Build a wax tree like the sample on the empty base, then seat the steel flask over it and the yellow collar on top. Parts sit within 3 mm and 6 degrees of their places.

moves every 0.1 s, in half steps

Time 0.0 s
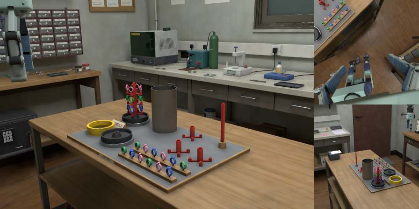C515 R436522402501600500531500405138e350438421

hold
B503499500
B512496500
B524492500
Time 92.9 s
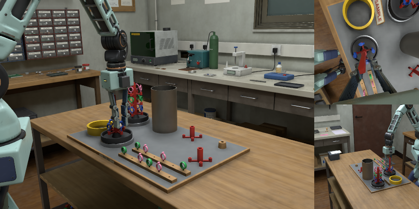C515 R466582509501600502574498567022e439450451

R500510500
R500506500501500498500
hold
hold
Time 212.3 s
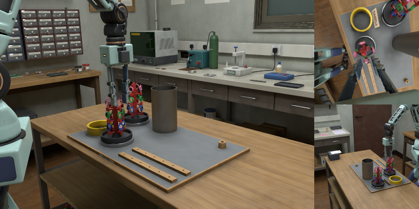C515 R466561509500600501573499568035e426444446

R500484500
R501466502
R512448510
R526442525500500500540
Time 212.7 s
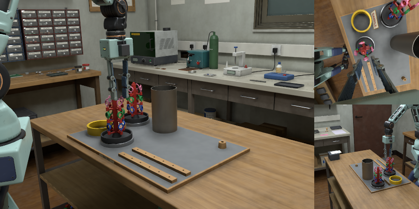C515 R467555510500600501573499568035e425443444

R551456547500498500540
R570474565500496500540
R587494579500494500540e566548566
R593506585500494500540
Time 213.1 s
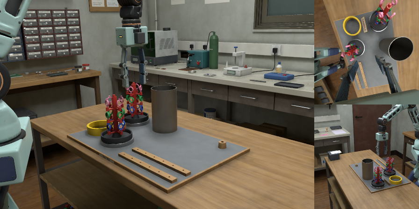C515 R481548522500600501571499570071e434449453

R593514587500494500540
R590518584501494498540
R578524572501494498500
R560528556
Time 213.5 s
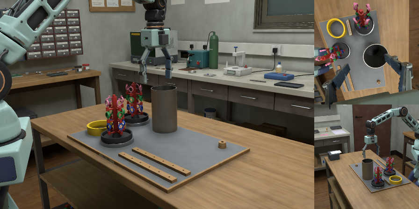C515 R499551540499600500568501573126e450467469

R536528534
R516524515
R505514506
hold
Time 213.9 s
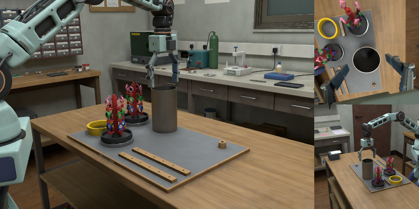C515 R504556544500600500568500573125e453474474

hold
hold
hold
hold
hold
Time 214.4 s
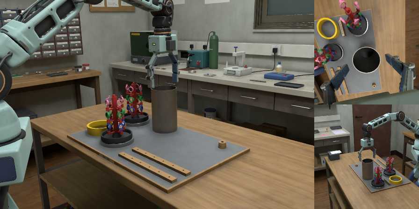C515 R504556544500600501568500573125e453474474

R500512500
R500526500
R500534500
R500536500
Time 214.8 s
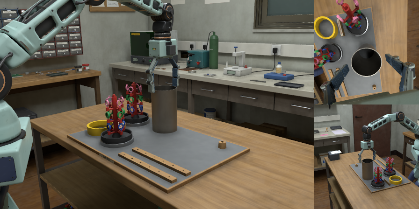C515 R504561544500600501568500573125e454475474

R501528498
R501518498
R500508500
hold
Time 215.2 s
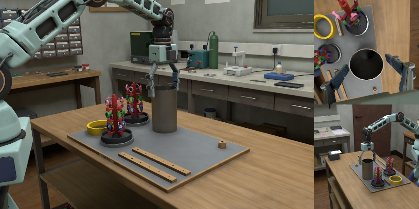C515 R504565544500600501568500573125e454476474

hold
R500498500500498500465
hold
R500500500
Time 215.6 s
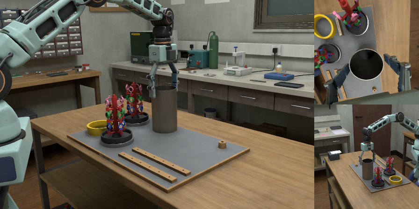C515 R504565544500600501567500574111e454476474

hold
hold
hold
hold
hold
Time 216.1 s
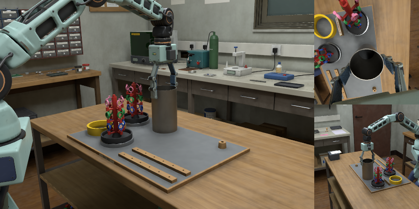C515 R504565544500600501567499574099e454476474

R500490500
R500476500
R498450499
R495426496
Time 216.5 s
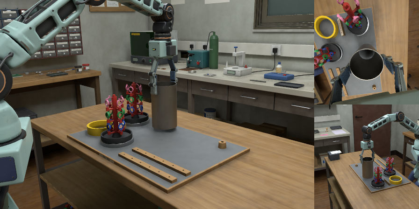C515 R504559544500600500567500574099e454475474

R486400492
R479388487
R467390479
R456402472
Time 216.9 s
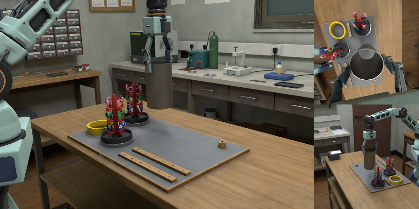C515 R499537541500600501567500574099e449466469

R447412463
R438422456
R426432448
R416440445
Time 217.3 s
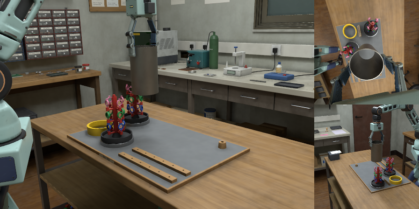C515 R484522531500600501567499574099e437453458

R413448442
R415454443
R422466447
R432478454
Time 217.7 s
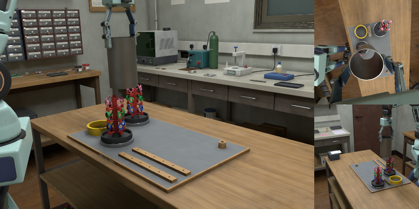C515 R467514519501600501567499574099e422442445

R450498466
R465512477
R481516488
R493512496
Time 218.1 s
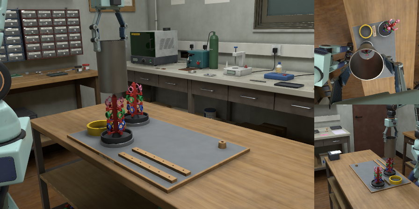C515 R460517514500600500567499574099e415439439

hold
hold
hold
hold
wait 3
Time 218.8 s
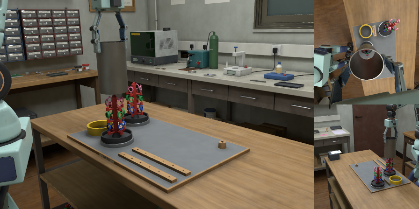C515 R460518515500600500567500574099e415439439

R498506499
R500520500
R500542500
R500558500
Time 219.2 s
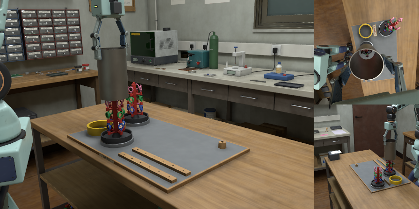C515 R460525515500600501567499574099e416440440

R499566498
R499568498
R498566499
R498560499
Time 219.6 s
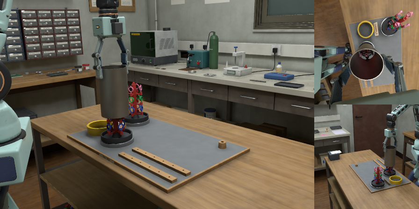C515 R460541515500600501567499574099e419441442

R498554499
R501550498
R501542498
R501536498
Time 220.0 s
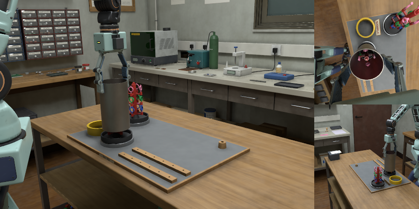C515 R460552515500600501567499574099e422442445

R500530500
R498528499
R498520499
R498514499
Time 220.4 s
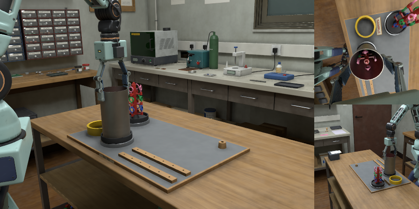C515 R460559515500600500567499574099e425444447

R500506500
R500502500
R500498500
R498500499
R500500500
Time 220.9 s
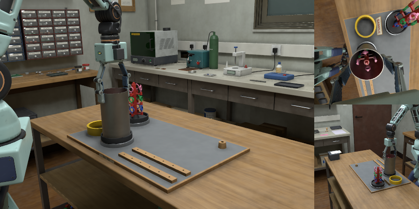C515 R460560515500600500567500574099e426444448

hold
hold
R500496500
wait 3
R500500500500500500527
hold
hold
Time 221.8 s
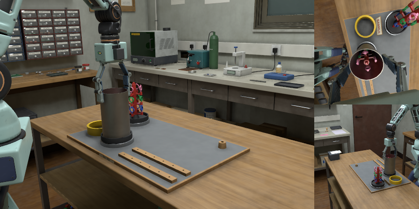C515 R460560515500600501567499574112e426444448

hold
hold
hold
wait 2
R498488499
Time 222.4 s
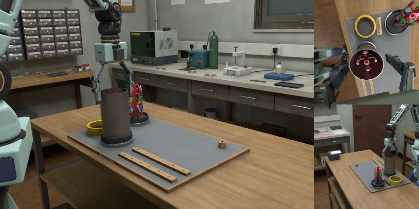C515 R460560515500600500567500574126e426444448

R498472499
R497456503
R492450512
R477464535
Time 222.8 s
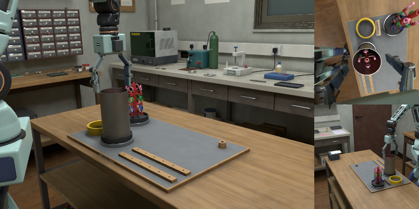C515 R459552516500600501567499574126e423443446

R460488557500496500500
R451514573500478500500
R450532575500458500508
R454548568500448500500
